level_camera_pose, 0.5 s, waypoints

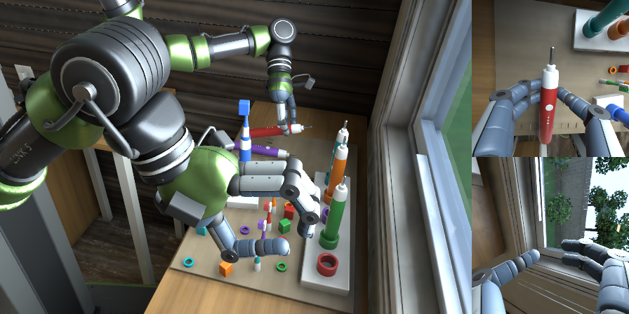R 68 282 244, 88 42 -20, 42 -90 -5, 29, tips 0 -24 129, 12 23 131, -12 23 131. L 143 513 822, 22 96 -16, -30 -9 -95, 17, tips 0 16 144, 12 -19 146, -12 -19 146. Base. Camera 623, 1 60 80, 100 -1 0
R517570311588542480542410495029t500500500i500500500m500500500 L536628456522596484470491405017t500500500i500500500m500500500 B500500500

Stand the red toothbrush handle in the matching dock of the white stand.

R517571311588542480542410495030 L540605406561574471465492407002t500481491i500517494m500516494
